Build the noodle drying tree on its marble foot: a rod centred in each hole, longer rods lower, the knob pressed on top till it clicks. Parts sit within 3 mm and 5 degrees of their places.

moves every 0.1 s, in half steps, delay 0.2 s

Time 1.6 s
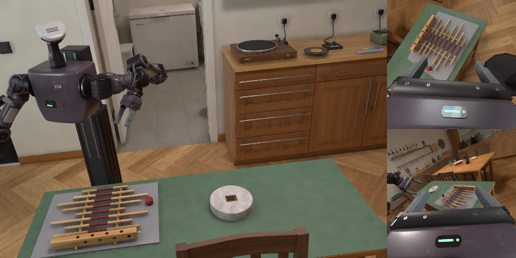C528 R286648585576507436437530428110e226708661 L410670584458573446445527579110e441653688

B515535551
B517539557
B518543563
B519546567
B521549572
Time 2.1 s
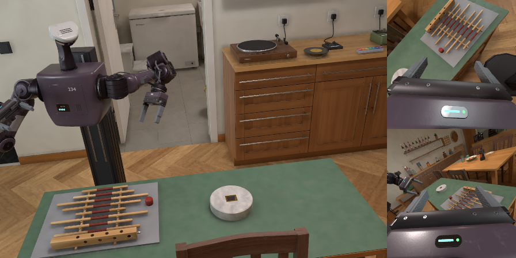C528 R319648567587507450451530418110e246708632 L441670588468573440432527568110e452653696

B522552575
B522554578
B522556580
B523557582
B523557583
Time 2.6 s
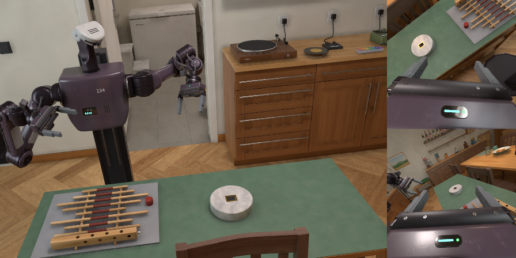C528 R374648552597507476475530408110e286708594 L486670605486573433416527547110e467653713

B523556582
B523556581
B522555579
B522553577
B521551574
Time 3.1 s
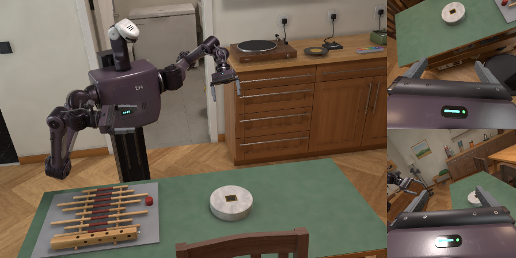C528 R439648554599507507505530405110e342708567 L529670640507573432405527518110e477653736

B520548570
B519545565
B518541560
B516537554
B514533549
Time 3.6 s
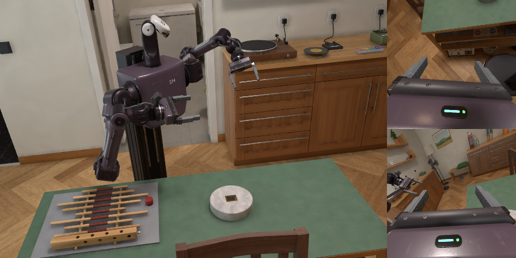C528 R493648573594507534531530410110e396708558 L556670680526573437404527492110e479653758

B513528542
B511523534
B509518526
B506513519
B503507511
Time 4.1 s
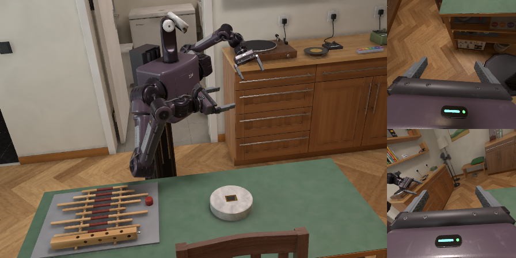C528 R524648592586507550546530416110e431708561 L567670709536573442407526475110e478653772

hold
hold
hold
hold
hold
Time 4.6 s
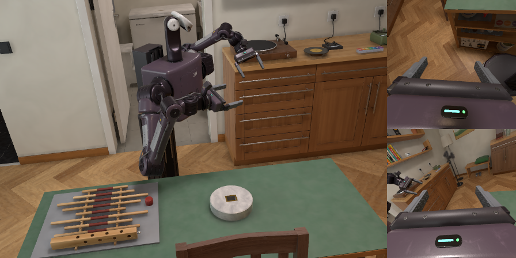C528 R529648597584507553549530418110e438708562 L568670715539573444408527472110e477653775

hold
hold
hold
R494510485496498507460e478480478 L509490492494502500500
R491524470489496515460e455456453 L524482485485502501500
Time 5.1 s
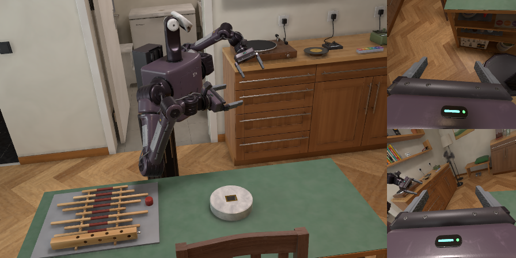C528 R529648597584507553549530418110e438708562 L568670715538573444408527472110e477653775

R486540453482496523460e436430439 L540474475478504503500
R480550439475494530500e424406432 L548470470473506504500
R475556428471494535460e413378433 L555472468470506502500
R471560423471494537460e411352445 L557474468468506502500
R464562418470494540465e422340461 L557480468467506504500
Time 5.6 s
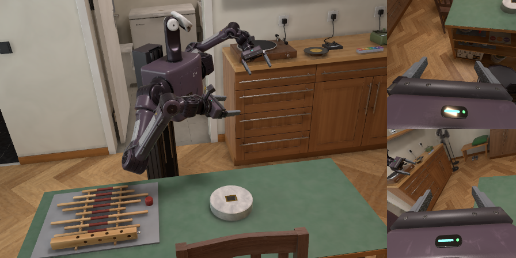C528 R526658585578532554547527416086e425694550 L578665709534563430406519471110e487653777

R462558420472494539500e446346478 L552486471470506502500
R464546431477498530500e457370496 L541492478477504501500
R466534444482502523500e454366516 L528496484483502501500
R465530454485500520500e465370524 L521496488485502501500
R466528457485500520500e487396521 L521498488485502501500
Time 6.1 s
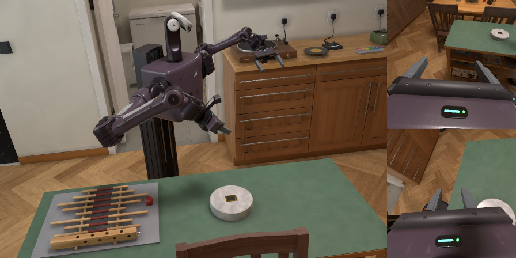C528 R518673564559567544542521412043e407655541 L593661701528543414404509473110e500657778

R453536438481500525500 L530502485483502501500
R432546418476502534500 L539504479478504501500
R419548409477504537500 L536504480478504501500
R412544411477504537500 L526504485483504501500
R404540415478504535500 L513502494
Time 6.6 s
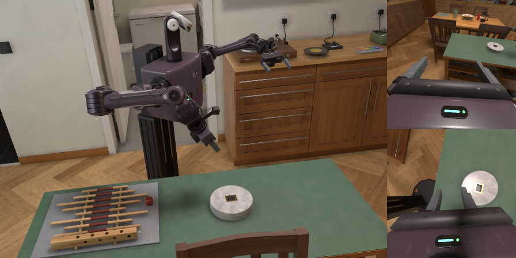C528 R504683547539587530537515408043e403626547 L601662696525528407403502475110e507659778

R401534418480506533500 L503500499497500501500
R396532421480506533500e521444526
R392528426483506532500e524440529
R389524429485506531500
R388522433485506531500
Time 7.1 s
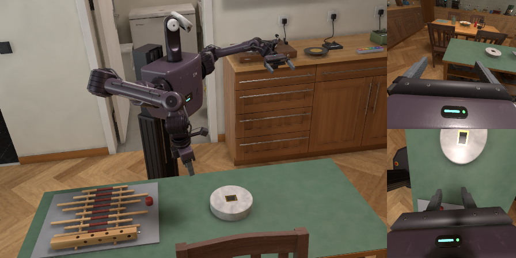C528 R478694524510599512529509405043e406610554 L604662695523523405403500476110e510660777

R386520437486506529500
R385518440486506529500
R384516444489506528500
R384514449490506528500 L497498501
R387516454490506528500
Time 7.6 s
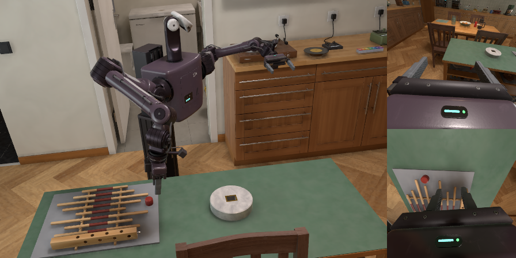C528 R447699507483599500522504402043e411602558 L604662695523523405403500476110e510660777

R394516458491504527500
R399516462494504523500
R402516465494504523500
R406516466494504523500
R412514468495504521500
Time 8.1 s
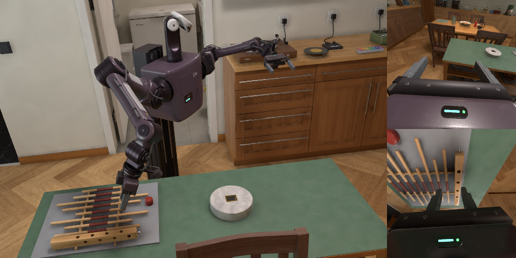C528 R418703495460591495516502401043e415601556 L604662695523523405403500476110e510660777

R417514472496504520500
R420512473494504519500
R433510480495504515500
R448508485498502512500
R472504490497500508500
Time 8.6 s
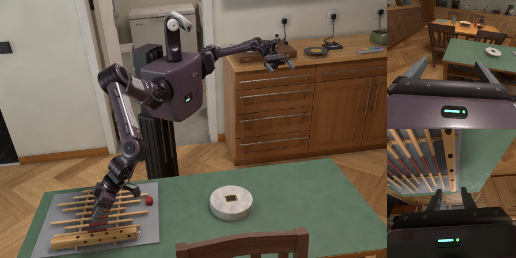C528 R395707487443582493512500401043e419606550 L604662695523523405403500476110e510660777

hold
R499498504
hold
hold
hold
